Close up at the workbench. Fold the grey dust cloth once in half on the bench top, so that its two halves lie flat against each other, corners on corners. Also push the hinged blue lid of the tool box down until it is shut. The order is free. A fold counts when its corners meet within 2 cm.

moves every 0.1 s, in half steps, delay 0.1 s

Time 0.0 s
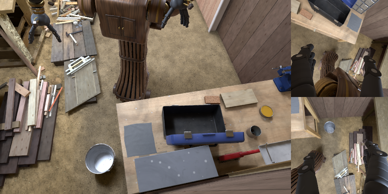C564 R364717446494590457402487486126t500425645i523574647m500574647r477574647e334683548 L546692455491591460413474458126t500576645i523426647m500426647r477426647e608676530

hold
Li500498499r500498499
Li500490495r500490495
Li500486493r500486493
Li500480489r500480489
Li500485491r500485491
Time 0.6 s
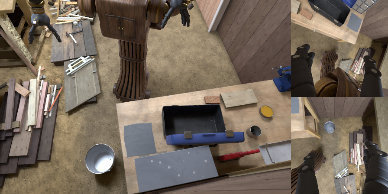C564 R364717446494590457402487486126t500425645i523574647m500574647r477574647e334683548 L546692455491591460413474458126t500576645i523418643m500426647r477418643e608676530

Li500487491r500487491
Li500491493r500491493
hold
Li500497497r500497497
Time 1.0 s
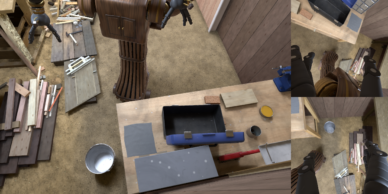C564 R364717446494590457402487486126t500425645i523574647m500574647r477574647e334683548 L546692455491591460413474458126t500576645i523399631m500426647r477399631e608676530

Ri500503499r500503499
Ri500511495r500511495 Li500499499r500499499
Ri500517491r500517491 Li500498498r500498498
Ri500521487r500521487
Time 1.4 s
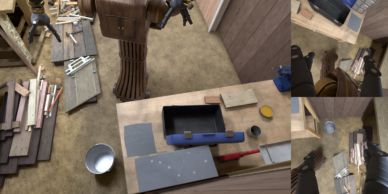C564 R364717446494590457402487486126t500425645i523580644m500574647r477580644e334683548 L546692455491591460413474458126t500576645i523400632m500426647r477400632e608676530

Ri500517489r500517489 Li500497497r500497497
Ri500512492r500512492
Ri500508494r500508494 Li500496496r500496496
hold
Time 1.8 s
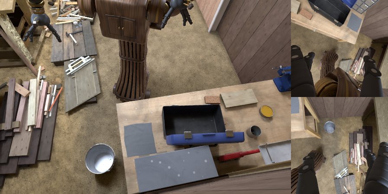C564 R364717446494590457402487486126t500424645i523601631m500574647r477601631e334683548 L546692455491591460413474458126t500576645i523400632m500426647r477400632e608676530

Rt500501500m500499500 Lt500499500i500497497m500501500r500497497
R506510501502508492500t500509500m500491500 L493510484509494506500t500491500m500509500
R514528501504520478500t500512500m500488500 L480528459522484513500t500488500m500512500
R521544496508528469500t500511500m500489500 L468542438531478520500t500489500m500511500
R522554494513534466500t500509499m500490499 L462548427534474523500t500491499i500497497m500511499r500497497
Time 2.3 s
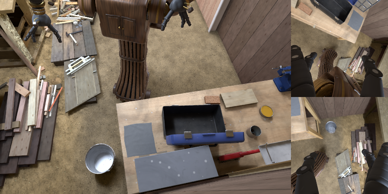C564 R365719447496591458401491491121t500429646i523603629m500568647r477603629e331689545 L545693453490593465416473454122t500571646i523400632m500431647r477400632e608672524

R526554495515536466500t500507499m500489499e483572464 L464550427536472526500t500493500m500511500
R526544501514532470500t500507500m500489500e486600448 L471546441530474522500t500494500m500511500
R526536503513528476500t500507500m500488500e490606447 L479538453524478521500t500494500m500512500
R522534502513526478500t500507500m500487500e498578459 L480534459522480521500t500493499m500512500
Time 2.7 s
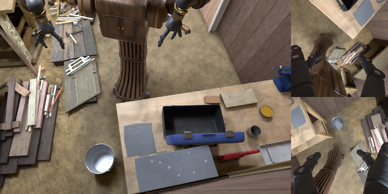C564 R371730445510594466403517516096t500440645i523603629m500554646r477603629e327708535 L537704438478597487432475431097t500560645i523401632m500446647r477401632e609665504

R520536500515526477500t500508500m500488500 L479536455523478519500t500492499m500512500
R523540497519528475500t500508500m500488500 L476542448526476522500t500492499m500512500
R526544495522532474500t500509500m500488500 L473544443527474526500t500491500m500512500
R530548492522536472500t500509500m500488500 L473550440529470528500t500491500m500512500
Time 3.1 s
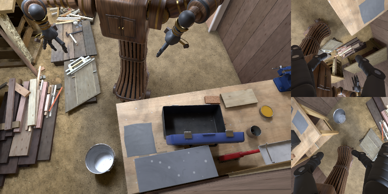C564 R377739446523594474415532542072t500448645i523603629m500538647r477603629e327726526 L531714427461592503451482415073t500551645i523401632m500461647r477401632e610666490

R536554493526540471500t500510500m500495500 L474558436532464531500t500490500m500505500
R542558492533542468500t500509500m500495500 L473564433536462536500t500491500m500505500
R545560491535546466500t500511500 L473568431535458538500t500489500m500504500
R544562486537548469500t500511500 L473570431535456540500t500488500
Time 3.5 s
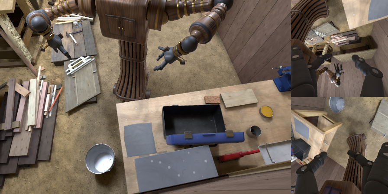C564 R385751444539591485441537571053t500458645i523603629m500529647r477603629e334746518 L524727413438578512478497403054t500542645i523401632m500471647r477401632e610673475

R546562485539546469500t500512500 L476568438532454541500t500492500m500501500
R548560485541546470500t500504499i500499501m500492498r500499501 L479566443531452539500t500494499i500498498m500512497r500498498
R550560484542546472500i500500499m500499500r500500499 L484562450529452539500t500496500i500496497m500501500r500496497
R548560483542544472500t500505499i500499500m500494499r500499500 L486560456527450538500t500494499i500497497m500508498r500497497
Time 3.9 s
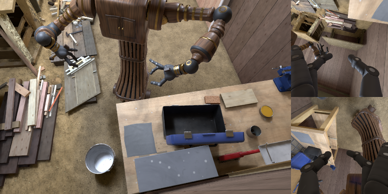C564 R396765441556582494479521596038t500469645i523603629m500525646r477603629e347767512 L518742398415553503510522403039t500532645i523401633m500475646r477401633e612685466

R546558483542542474500t500503500i500501499m500503501r500501499 L490556461525448536500t500497500i500496496m500495501r500496496
R544552482541540478500i500504496r500504496 L492550468522450533500i500498498r500498498e517578516
R538542485534532482500i500504496r500504496 L497538477516458524500e515578526
R531534488527524485500 L497528483511466515500e514580531
